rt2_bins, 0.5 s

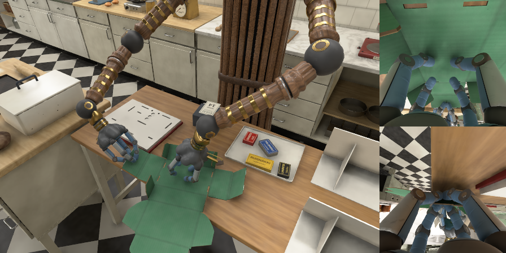R 755 -284 49, 8 72 -69, -73 51 46, 5, tips 0 -12 177, 12 -1 178, -1 12 177, -13 1 177. L 715 -64 30, 4 -36 -93, 62 74 -26, 54, tips 0 36 178, 38 0 179, 0 -37 179, -37 0 179. Base. Camera 1333 276 863, -69 -33 -65, -41 91 -3

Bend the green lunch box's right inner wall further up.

0 125 147 157 89 112 137 255 128 128 128 128 128 128 129 128 129 128 127 128 128 128 128 128 128 128 170 128 128 128 127 128 128 128 128 128 128 128 128 128 128 128
